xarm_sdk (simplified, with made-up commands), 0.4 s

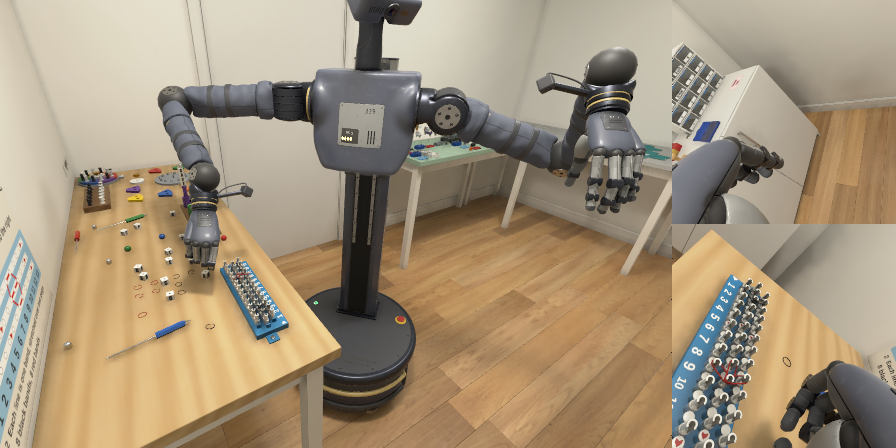R 466 -288 55, 11 -9 -99, 84 54 4, 0, tips 17 36 107, 18 58 108, 6 43 74, -10 40 66, -21 39 60. L 390 459 320, 0 0 -100, -100 0 0, 96, tips 15 12 123, 21 -106 124, 4 -106 125, -13 -107 122, -28 -104 102. Base. Camera 1032 164 530, -86 -21 -47, -25 97 3
right.set_servo_cartesian([466.1, -287.8, 55.5, 177.5, 7.7, 122.2])
right.set_gripper_position(0)
right.move_thumb(17.4, 36.2, 106.5)
right.move_index(18.5, 57.9, 107.7)
right.move_middle(6.0, 43.2, 73.8)
right.move_ring(-9.7, 40.1, 66.0)
right.move_little(-21.0, 39.1, 59.7)
left.set_servo_cartesian([389.6, 459.0, 320.0, -180.0, 0.0, -90.0])
left.set_gripper_position(850)
left.move_thumb(15.0, 12.0, 123.1)
left.move_index(21.1, -105.7, 124.2)
left.move_middle(4.0, -106.2, 125.3)
left.move_ring(-12.5, -106.9, 121.5)
left.move_little(-28.1, -104.4, 102.2)
base.move(0.0, 0.0, 0.0)

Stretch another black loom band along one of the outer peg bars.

right.set_servo_cartesian([473.4, -351.6, 30.8, 176.0, 2.7, 106.2])
right.set_gripper_position(5)
right.move_thumb(17.3, 36.3, 106.5)
right.move_index(18.4, 57.8, 107.7)
right.move_middle(5.9, 43.3, 74.1)
right.move_ring(-9.8, 40.4, 65.3)
right.move_little(-20.8, 39.0, 59.8)
left.set_servo_cartesian([389.7, 459.2, 319.9, -180.0, 0.0, -90.0])
